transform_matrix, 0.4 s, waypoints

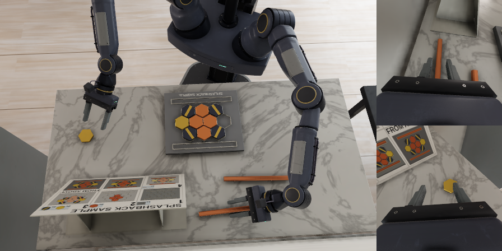R 656 -268 89, 78 -2 -62, -3 -100 0, 67. L 731 309 54, 40 -67 -62, -86 -52 0, 33. Base. Camera 897 208 1091, -34 -15 -93, -41 91 1
right matrix: 0.621 -0.026 0.783 0.656 -0.016 -1.000 -0.020 -0.268 0.784 0.000 -0.621 0.089; gripper: 0.067
left matrix: 0.321 -0.857 0.404 0.731 -0.529 -0.516 -0.674 0.309 0.785 0.002 -0.619 0.054; gripper: 0.033
base: 0.000 0.000 0.000

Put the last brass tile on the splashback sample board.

right matrix: 0.613 -0.065 0.787 0.684 -0.037 -0.998 -0.053 -0.308 0.789 0.003 -0.614 0.055
left matrix: 0.321 -0.857 0.403 0.731 -0.530 -0.515 -0.673 0.309 0.785 0.002 -0.619 0.054
